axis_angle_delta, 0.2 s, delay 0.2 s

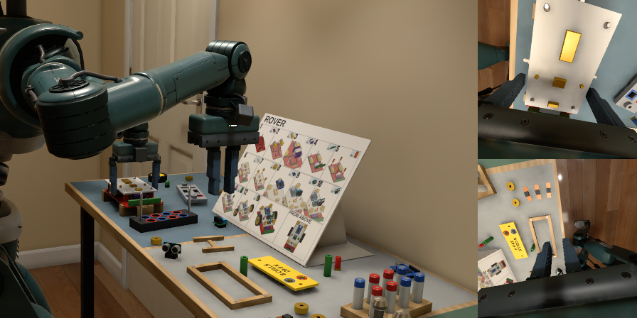R 279 -420 221, 0 0 -100, -100 -10 0, 19. L 351 203 59, 0 -1 -100, 100 2 0, 104. Base. Camera -180 -1287 471, 48 85 -20, 87 -48 5

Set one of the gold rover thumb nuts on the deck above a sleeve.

right position: 0.0 0.0 0.0
left position: 0.0 0.0 1.3; gripper: 10.7
base: 0.0 0.0 0.0
